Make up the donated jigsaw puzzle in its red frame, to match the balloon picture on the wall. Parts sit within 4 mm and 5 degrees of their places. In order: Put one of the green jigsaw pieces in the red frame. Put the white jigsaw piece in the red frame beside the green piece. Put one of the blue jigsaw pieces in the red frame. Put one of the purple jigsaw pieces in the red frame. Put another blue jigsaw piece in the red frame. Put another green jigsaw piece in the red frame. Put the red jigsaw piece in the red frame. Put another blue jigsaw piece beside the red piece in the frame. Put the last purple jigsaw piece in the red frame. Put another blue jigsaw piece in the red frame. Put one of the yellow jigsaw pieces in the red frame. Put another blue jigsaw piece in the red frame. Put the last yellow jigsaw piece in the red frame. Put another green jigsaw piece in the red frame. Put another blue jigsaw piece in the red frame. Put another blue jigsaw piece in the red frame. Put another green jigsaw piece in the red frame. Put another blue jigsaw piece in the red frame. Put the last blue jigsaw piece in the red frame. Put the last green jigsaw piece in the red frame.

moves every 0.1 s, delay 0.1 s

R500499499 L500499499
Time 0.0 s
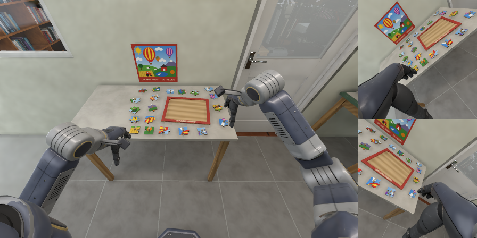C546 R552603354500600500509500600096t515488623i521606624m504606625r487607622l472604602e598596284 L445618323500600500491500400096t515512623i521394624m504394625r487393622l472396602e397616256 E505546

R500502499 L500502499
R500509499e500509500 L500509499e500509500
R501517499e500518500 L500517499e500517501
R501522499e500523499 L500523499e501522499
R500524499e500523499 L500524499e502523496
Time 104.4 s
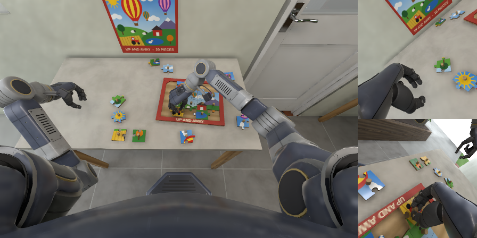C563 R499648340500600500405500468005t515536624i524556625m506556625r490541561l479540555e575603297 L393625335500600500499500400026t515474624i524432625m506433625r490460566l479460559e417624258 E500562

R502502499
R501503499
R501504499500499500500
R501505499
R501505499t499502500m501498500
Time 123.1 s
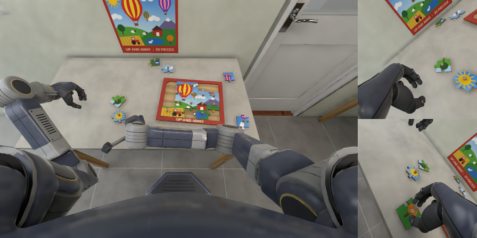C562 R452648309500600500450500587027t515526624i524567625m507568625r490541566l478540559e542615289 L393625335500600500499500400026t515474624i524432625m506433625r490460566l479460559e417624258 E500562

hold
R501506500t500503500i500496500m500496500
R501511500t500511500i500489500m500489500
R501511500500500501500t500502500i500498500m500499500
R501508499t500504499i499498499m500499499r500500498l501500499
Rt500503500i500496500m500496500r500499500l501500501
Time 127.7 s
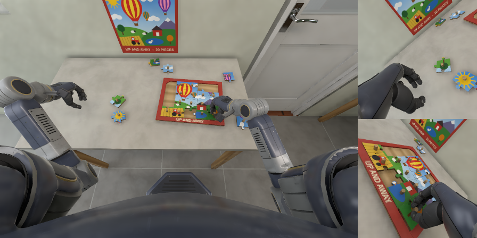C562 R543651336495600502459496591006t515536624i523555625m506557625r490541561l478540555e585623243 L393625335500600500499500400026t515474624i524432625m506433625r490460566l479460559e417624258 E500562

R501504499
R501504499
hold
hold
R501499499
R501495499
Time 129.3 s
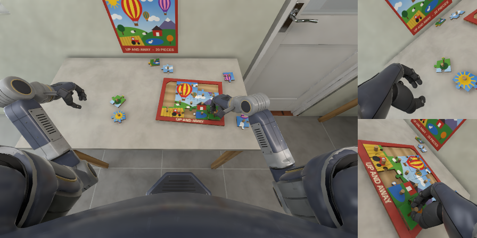C562 R543649336495600497459501591006t515536624i523555625m506557625r490541561l478540555e587622247 L393625335500600500499500400026t515474624i524432625m506433625r490460566l479460559e417624258 E500562

R499503499
R500501498
hold
R501500498
hold
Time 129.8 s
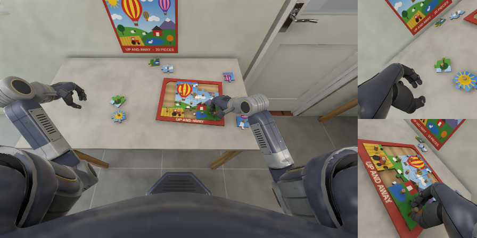C562 R543650336494600497459501591006t515536624i523555625m506557625r490541561l478540555e586623246 L393625335500600500499500400026t515474624i524432625m506433625r490460566l479460559e417624258 E500562

R501500499
R501500500
R501501500
R500501500
R499500500
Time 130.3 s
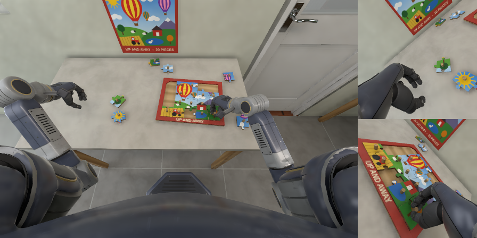C562 R544651336494600497459501591006t515536624i523555626m506557625r490541561l478540555e586623246 L393625335500600500499500400026t515474624i524432625m506433625r490460566l479460559e417624258 E500562

R499500499
R500502498
R501503498
R501503499
hold
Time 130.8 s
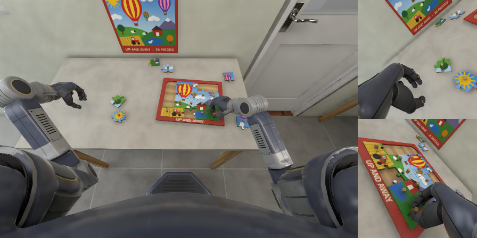C562 R543652336494600497459501591006t515536624i523555626m506557625r490541561l478540555e585623246 L393625335500600500499500400026t515474624i524432625m506433625r490460566l479460559e417624258 E500562

hold
R500500499
hold
Rt501503500m500499500
Rt500501500i500499500
R501499499t500499500i500501500m500501500
Rt500498500i500502500m500502500
R500499499t500496500i500504500m500504500
R500498499t500495500i500505500m500505500
R500495499t500493500i500510500m500508500r500500502l500500502
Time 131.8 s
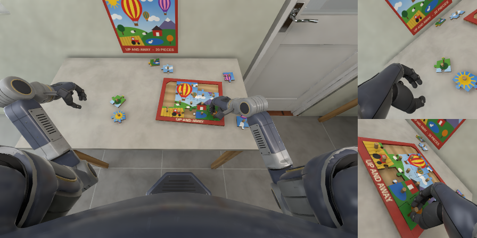C562 R543652336494600497459501591012t515533624i523558626m506560625r490541561l478540555e585623245 L393625335500600500499500400026t515474624i524432625m506433625r490460566l479460559e417624258 E500562

R500488499r500499503l501499502
R502483499l501499503
R509481497500497500500r500499503l500500502
R517481495501493500500t500499500r500500502
R528488492501490499500r500500502l500500501
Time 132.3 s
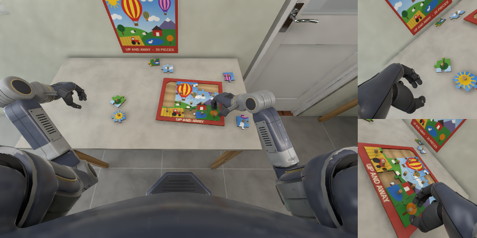C562 R546644335495600497456500590026t515527624i523567626m506567625r490540565l479539559e589621248 L393625335500600500499500400026t515474624i524432625m506433625r490460566l479460559e417624258 E500562

R538497490501487498500
R544500489501485499500e521486486
R545501489501484499500e521485487
R543506489502484498500e515487489
R539511490502486498500
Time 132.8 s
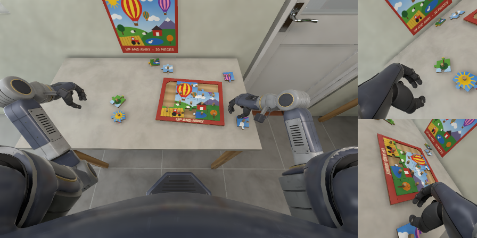C562 R568643330498600499433500575026t515526624i523567626m506567625r490540566l479539559e598614241 L393625335500600500499500400026t515474624i524432625m506433625r490460566l479460559e417624258 E500562

R529513492501490499500
R519514494500493500500
R509509497500496499500
hold
hold
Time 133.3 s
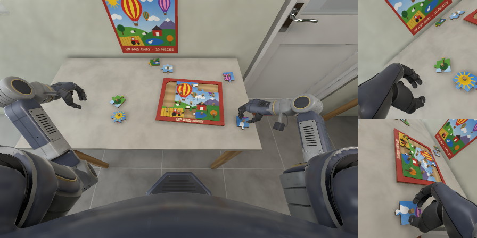C562 R579649327500600500423500564026t515526624i523567626m506567625r490540566l479539559e601612238 L393625335500600500499500400026t515474624i524432625m506433625r490460566l479460559e417624258 E500562

R500499499
R500500499t500503501i500495500m500497501
R500505499t500511501i500489500m500489501
R500510499t501504499i500497499m500498499r500500499
R500511500t500503499i500497499m500497499r499500500
R500508500t500503499i500498499m500498499r499500500
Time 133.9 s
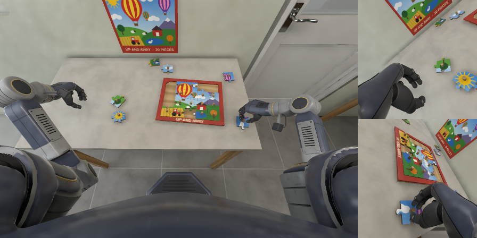C562 R580651327500600500423500564012t515533625i523560626m506560626r490540566l479539559e600613238 L393625335500600500499500400026t515474624i524432625m506433625r490460566l479460559e417624258 E500562

R500504499t500506499i500496500m500495500r500500499l500501499
Rt500503500m500496500r501500500l501500500
Rt501500500i500501500m499500500
Rt500501500i500500499m500500499r500500499l500500499
Rr500500497l500500498
Rt500503499i500499500m500499500l500500497
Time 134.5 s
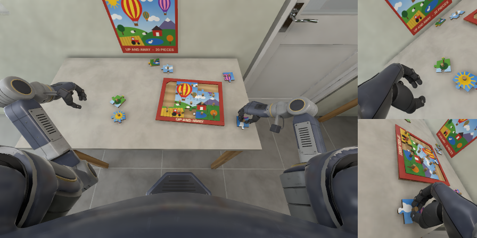C562 R580654328500600500423500564008t515536624i523558625m506558625r490540565l479539559e599614238 L393625335500600500499500400026t515474624i524432625m506433625r490460566l479460559e417624258 E500562

Rr500500497l501501498
R500498499r500501498l500501498
R500491499m500498500
R499483500500501500500t500501500i500498500
R494477506500506500500
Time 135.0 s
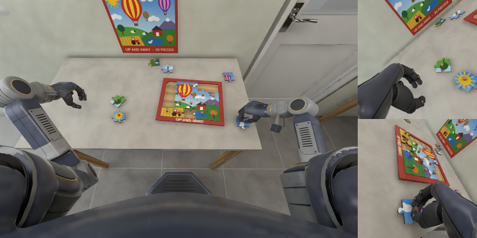C562 R580652327500600500423500564006t515537623i524558625m506558625r490541561l479540555e600613238 L393625335500600500499500400026t515474624i524432625m506433625r490460566l479460559e417624258 E500562

R487476513500511500500m500499499e506496510
R480480522500518500500t500503499m500499499e502499516
R474486530500525500500e497504522
R470492534501528500500
R468496536501530500500t500502500
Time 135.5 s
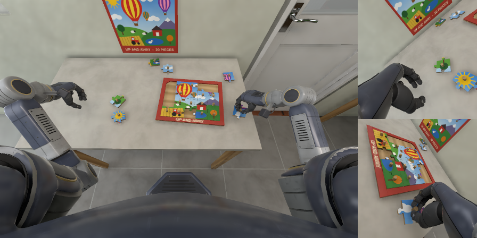C562 R571641337500600499444501583006t515537624i524557625m506557625r490541561l478540555e601612245 L393625335500600500499500400026t515474624i524432625m506433625r490460566l479460559e417624258 E500562

R467499536501531500500
R467500536501531500500
R468500536500531500500t500503499i499498499
R468500537500531500500e478492553
R468500537501531500500e474487555
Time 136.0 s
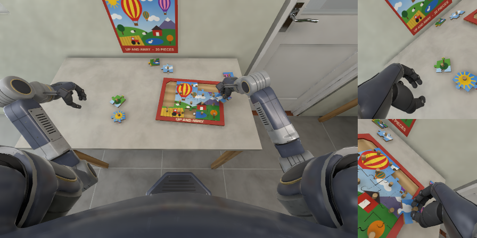C562 R554640358500600499499501600006t515537624i524557625m506557625r490541561l478540555e592614268 L393625335500600500499500400026t515474624i524432625m506433625r490460566l479460559e417624258 E500562

R469500536501530499500m500498500e467484554
R470501534501529499500e462481550
R472503531501526500500
R479506522501520500500
R487508513501513500500
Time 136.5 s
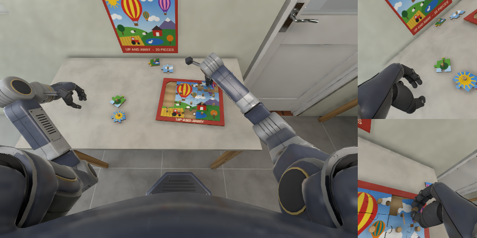C563 R537642378499600500552501586005t515537624i523557625m506557625r490541561l478540555e574605295 L393625335500600500499500400026t515474624i524432625m506433625r490460566l479460559e417624258 E500562

R495512506500506500500
R500515501500502500500
R502511499
R501505499
R500501499
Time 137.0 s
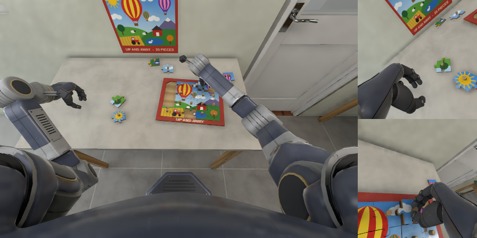C563 R533648382500600500562500578005t515537624i523557625m506557625r490541561l478540555e567604299 L393625335500600500499500400026t515474624i524432625m506433625r490460566l479460559e417624258 E500562

hold
hold
hold
R501500498501500498500
R500501498502501497500
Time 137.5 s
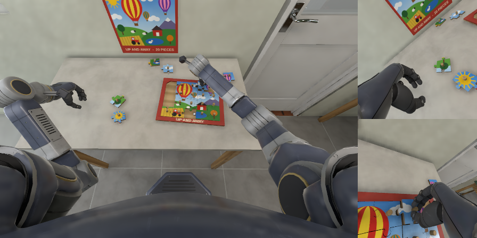C563 R533648382500600500562500578005t515537624i523557625m506557625r490541561l478540555e567604299 L393625335500600500499500400026t515474624i524432625m506433625r490460566l479460559e417624258 E500562

R499503498502501498500
R500504498
R501504499
R502505499
R501505499
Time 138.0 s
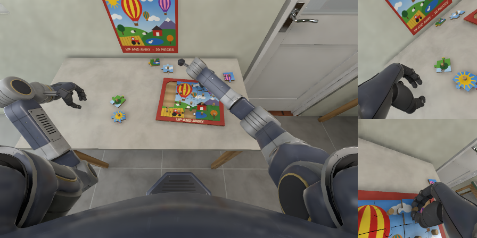C563 R533651381503600502563496578005t515537624i523557625m506557625r490541561l478540555e566605299 L393625335500600500499500400026t515474624i524432625m506433625r490460566l479460559e417624258 E500562

R501504499
R500502499500500500500
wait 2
R501499499t500501500i500499500
Rt500499500i500499500m500499500
Rt500498500i500501500m500502500
R500499499t500497500i500503500m500503500
R500497499t500496500i500505500m500505500
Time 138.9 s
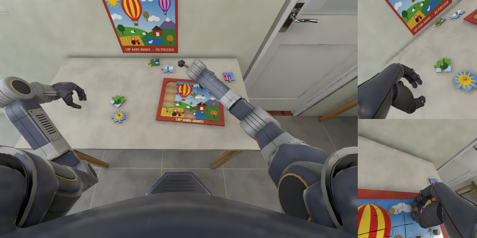C563 R533652381503600502563496578007t515535624i523557625m506557625r490541561l478540555e566606298 L393626335500600500499500400026t515474624i524432625m506433625r490460566l479460559e417624258 E500562

R501495499t500493500i500508500m500509500r500500501l500500501
R501489499t500493500m500508500r500500502l500500502
R502482500i500505500r500499503l501499503
R511479505500498500500r500499503e509491506
R521480510500495500500l500500502
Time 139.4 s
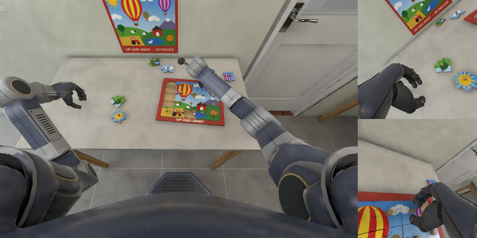C563 R533647381503600502563496578025t515527624i523566625m506567625r491541563l478540557e566605299 L393625335500600500499500400026t515474624i524432625m506433625r490460566l479460559e417624258 E500562

R534488517499492501500r499500502l500500501
R544496523499490501500l500500501
R551499526499489501500
R553500528500488501500
R551505526500489501500e516487502
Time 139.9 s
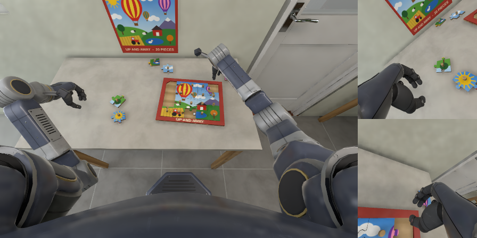C563 R553642392502600500550499587026t515526624i523567625m506567625r490540566l479539559e576600299 L393625335500600500499500400026t515474624i524432625m506433625r490460566l479460559e417624258 E500562

R546510523500490501500e510486505
R535513518500492501500e503489505
R523514512501495501500
R511508505
R503502500
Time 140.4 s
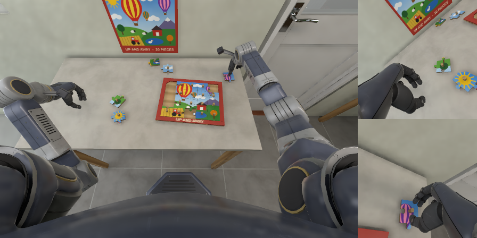C563 R574648404500600500535500594026t515526624i523567625m506568625r490540566l479539560e580594301 L393625335500600500499500400026t515474624i524432625m506433625r490460566l479460559e417624258 E500562

hold
hold
R499506499t500503500i500497500m500496500
R499512499t500511500i500490500m500489500
R499512499i500489500
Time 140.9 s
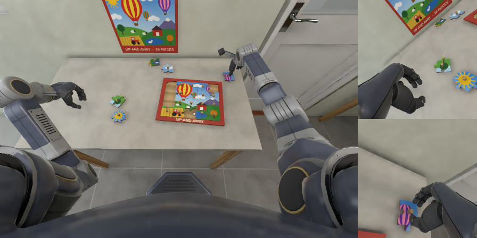C563 R575649404500600500534500594025t515527624i523567625m506567625r490540566l479539560e580594301 L393625335500600500499500400026t515474624i524432625m506433625r490460566l479460559e417624258 E500562

R500508499t500503499i500499500m500498499r500500499
R499503499t500501500i500498500m500498500r501500500
R500501498m500498500
Rt501503500i500497500m500496500r500501498l500500498
Rt500501500i500498500m500499500r499500500l501500500
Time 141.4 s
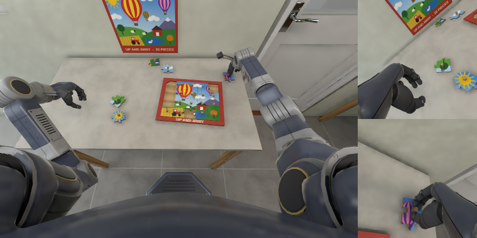C563 R575654404500600500534500594008t515535624i524559625m506558625r490540566l479539559e579595301 L393625335500600500499500400026t515474624i524432625m506433625r490460566l479460559e417624258 E500562

Rt500502499m500499499
Rt500503499m500499499r500500499l500500499
Rt500504499i500498499m500498499r500500497l500500498
R500497499l500500497
R500490499r500501497
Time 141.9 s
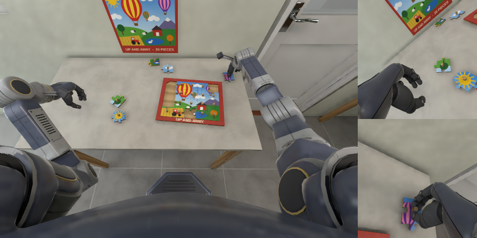C563 R575654404500600500534500594006t515536624i524557625m506556625r490540563l479539557e579595301 L393625335500600500499500400026t515474624i524432625m506433625r490460566l479460559e417624258 E500562

R499482497l500501498
R491477491500501500500
R482477482499503500500
R471480472499504500500
R462485464500506500500e503514487
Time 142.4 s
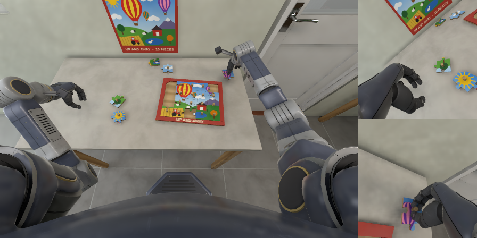C563 R569643399500600500537500593005t515537624i524557625m506556625r490541561l478540555e582597299 L393625335500600500499500400026t515474624i524432625m506433625r490460566l479460559e417624258 E500562

R458494461500507500500
R461501462499506500500
R469507471499505500500
R480510481499503500500
R490514490499501500500
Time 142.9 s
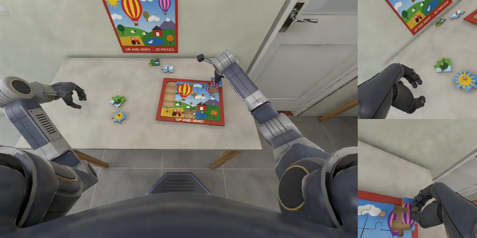C562 R550643382500600501547499588005t515537624i524557625m506556625r490541561l478540555e580606292 L393625335500600500499500400026t515474624i524432625m506433625r490460566l479460559e417624258 E500562

R497516496
R500511499
R500504499
R500500499
hold
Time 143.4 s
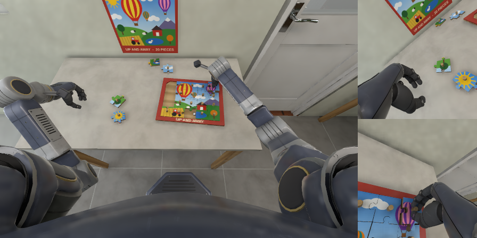C563 R548648380500600500547500588005t515537624i524557625m506556625r490541561l478540555e578608290 L393625335500600500499500400026t515474624i524432625m506433625r490460566l479460559e417624258 E500562

hold
R501501499500503499500
R500502498500505499500
R500502498
R501503499
R501505499
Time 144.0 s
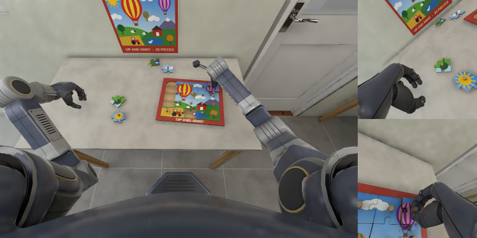C563 R548649380501600500551500586005t515537624i524557625m506556625r490541561l478540555e577608291 L393625335500600500499500400026t515474624i524432625m506433625r490460566l479460559e417624258 E500562

R500506499
R500505499
R500503499
R501502499
hold
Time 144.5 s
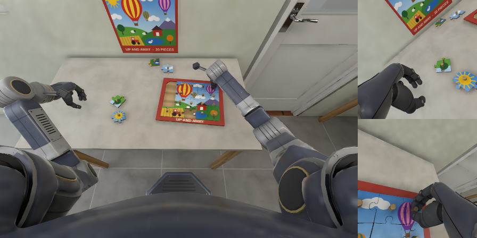C563 R548652380501600500551500586005t515537624i524557625m506556625r490541561l478540555e577609290 L393625335500600500499500400026t515474624i524432625m506433625r490460566l479460559e417624258 E500562

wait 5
Rt501503499i499497499
hold
hold
Rt500501500i500499500m500500501 L503501501500497500500
R501499499t499500500i501500500m500501500 L505504503500494500500
Rt500499500i500502500m500502500 L507507506500491500500
Rt500497500i500503500m500503500 L510509509500489500500
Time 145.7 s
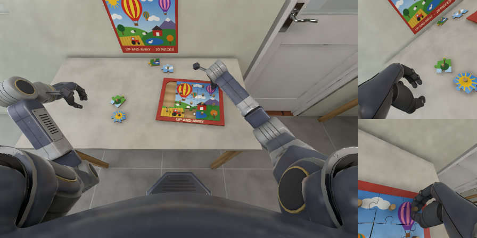C563 R548652380501600500551500586006t515536624i524557625m506556625r490541561l478540555e577609290 L394626336500600500504500400026t515474624i524432625m506433625r490460566l479460559e419624258 E500562

R500498499t500496500i500504500m500504500e502497503 L511510510501487501500
R500495499t500492500i500508500m500509500r500500501l500500501 L511510510501486501500
R501488499m500508500r500500502l500499502 L512511510500486500500
R502482498t500495500m500506500l501499503 L511511510500486500500
R508479492500498500500r500500502 L511511510500486500500
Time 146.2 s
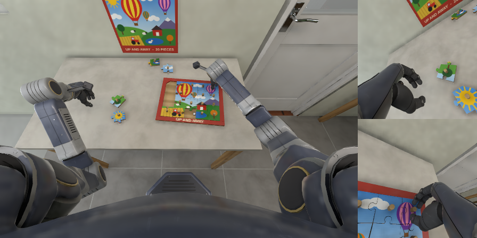C563 R548650380501600500551500586022t515529624i524565625m506565625r490541562l478540556e578608291 L399632342500600500529500404026t515474624i524432625m506433625r490460566l479460559e425627257 E500562

R518479485500495500500i499501500r500500502 L511511510500486500500
R530486476500492500500r500500502l500500502 L512511510500486501500
R539492469500490500500e526512462 L512511510501486501500
R544490465500488500500r500499501l500500501e526511456 L512510510501486500500
R546484463500487500500r500499501e523508455 L511509510500486500500
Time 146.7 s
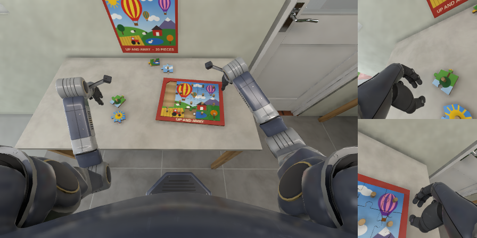C563 R561641370501600500541499591026t515527624i523567625m506567625r490541565l479539559e587611279 L405639348500600500554500416026t515474624i524432625m506433625r490460566l479460559e429627259 E500562

R546482462499488501500e519505456 L510505511500486500500
R546481462499488501500e516502459 L510502511500485500500
R547480462499487500500e514499461 L511500511500485500500
R547481463499487500500e513496465 L511500510500486500500
R545483465499488500500e512494469 L510499510500487500500
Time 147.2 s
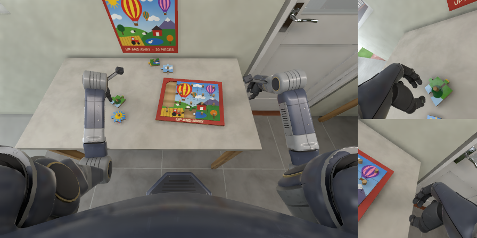C562 R586631349501600501518499598026t515527624i523567625m506567625r490540566l479539560e597615255 L411642355500600500575500434026t515474624i524432625m506433625r490460566l479460559e428626266 E500562

R540486468499489500500e511494475 L509501509500488500500
R530492475499492501500e507495482 L506512506500491500500
R519497484500495501500e504497488 L504522503500495500500
R509499492500498500500e502498495 L502516501500498500500
L500505500
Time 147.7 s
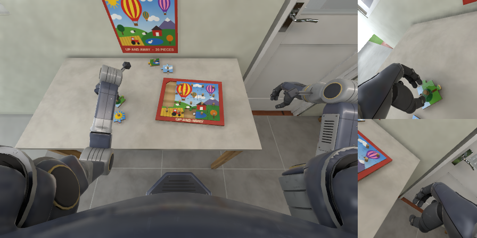C562 R605625334500600501500499600026t515527624i523567625m506567625r490540566l479539560e601612241 L415647359500600500586500450026t515474624i524432625m506433625r490460566l479460559e429624272 E500562

hold
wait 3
R499499499
R498499499 L498499499
hold
R499499499
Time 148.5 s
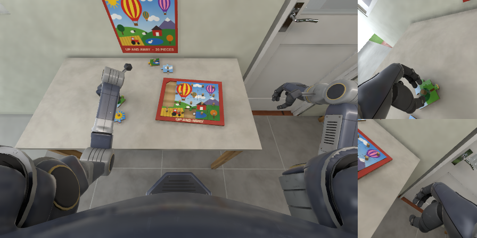C562 R605625334500600500500500600026t515527624i523567625m506567625r490540566l479539560e601612241 L415648359500600500587500450026t515474624i524432625m506433625r490460566l479460559e429624272 E500562

hold
hold
L500506499t500493500i500509500m500508500
L499512499t501499500i500501500m500501500
L499512499t501496499i499502499m500502499r500499498l500500498
L499508499t500497500i500506500m500505500r500499500l500501500
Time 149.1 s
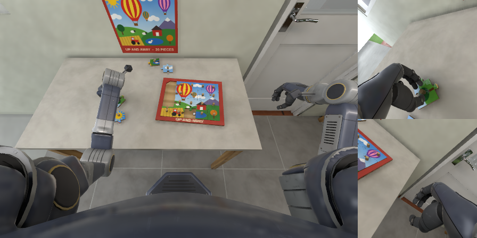C562 R605625334500600500500500600026t515527624i523567625m506567625r490540566l479539560e601612241 L415651359500600500586500450018t515470624i524437626m506437625r490460566l479460559e430624271 E500562

L500504499t500497500i500505500m500504500
L500501499i500505500m500504501r500500501
Lt500497500i500503499m500504500
Li500503500
Lt500497500
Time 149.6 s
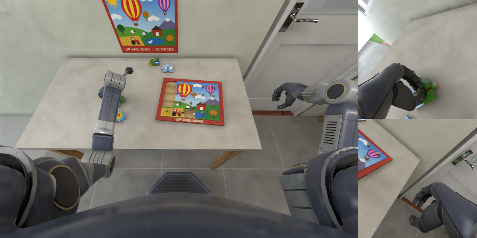C562 R605625334500600500500500600026t515527624i523567625m506567625r490540566l479539560e601612241 L415653359500600500587500450011t515467624i524442625m506441626r490459566l479461559e430625270 E500562

Lt500501500i500499500
Lt500497499i500501499m500502499r500500499l500499499
L499498499r500500497l501499498
L499491499l501500497
L500483499500501500500r500500497l500500497
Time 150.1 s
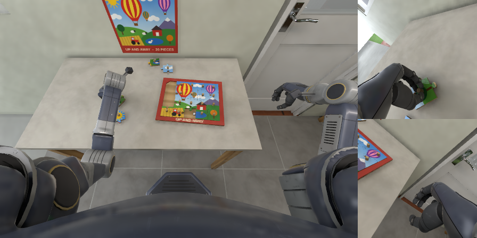C562 R605625334500600500500500600026t515527624i523567625m506567625r490540566l479539560e601612241 L415653359500600500587500450006t515465624i524444625m506444625r490459564l479461558e430625270 E500562

L505478499500505500500i499501500r500500497
L510476499500511500500r500499498l500499499
L516479499500518500500
L521485498500524500500
L525493498500528499500e497503490
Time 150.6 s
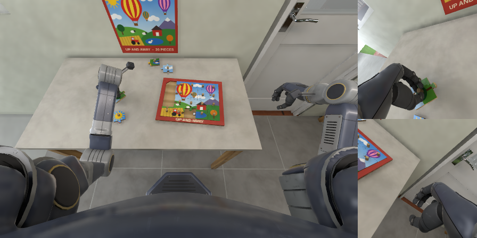C562 R605625334500600500500500600026t515527624i523567625m506567625r490540566l479539560e601612241 L421641359499600500574500432006t515465624i523443625m506444625r490459561l479460555e429624271 E500562

R499499499 L526498498500530499500
L526500498500530500500
L526499498500530500500r500500499
L526499498500530500500
L526500498500530499500
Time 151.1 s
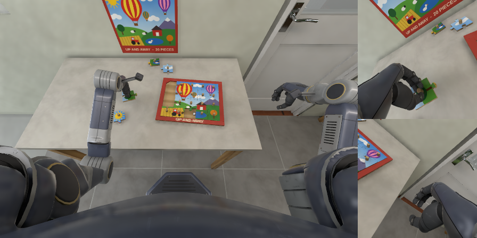C562 R605625334500600500500500600026t515527624i523567625m506567625r490540566l479539560e601612241 L436640359499600500525500403006t515465624i523443625m506444625r490459561l479460555e429626266 E500562

L527500498500530499500
L526499499500530500500
L526499499500530500500
L526500498500530499500e491494508
L526500498501530499500e490493511
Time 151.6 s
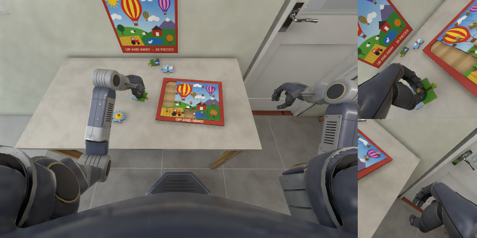C562 R605625334500600500500500600026t515527624i523567625m506567625r490540566l479539560e601612241 L451640358499600500467499406006t515465624i523443625m506444625r490459561l479460555e427625267 E500562

L525500498500529499500
L526500498500529500500
L527499498500530500500
L526499498500530499500
L526499498500530499500
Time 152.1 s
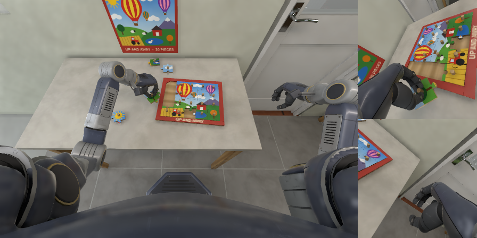C562 R605625334500600500500500600026t515527624i523567625m506567625r490540566l479539560e601612241 L466640357499600500421499439006t515465624i523443625m506444625r490459561l479460555e423620276 E500562

L526500498500530500500
L526500498500529500500
L524501498500528499500t499498500
L522503498500525499500
L516506498500519500500
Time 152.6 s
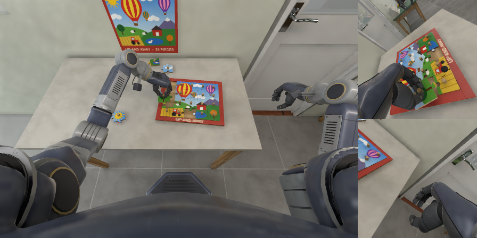C563 R605625334500600500500500600026t515527624i523567625m506567625r490540566l479539560e601612241 L481641357500600500400500491006t515465624i523444625m506444625r490459561l479460555e424612290 E500562

L510509499500512500500i500502500m500502500
L504513499500506500500t500497499
L500515499
L499511498t500496499i500502499m500503499
L499504499
